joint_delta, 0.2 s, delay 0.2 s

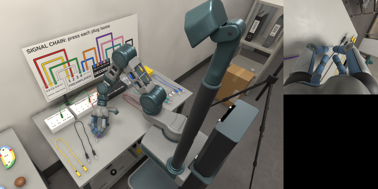R joints -12 0 37 126 -43 27 -50, 411 289 47, -36 54 -76, 29 84 46, 24, tips 0 -22 158, 22 0 158, 0 21 157, -21 0 158. Torso joints 589. Base. Camera -173 575 965, 48 -54 -70, -71 -70 6

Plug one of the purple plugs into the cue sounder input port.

R511503575479489474462500i500500500m500500500r500500500
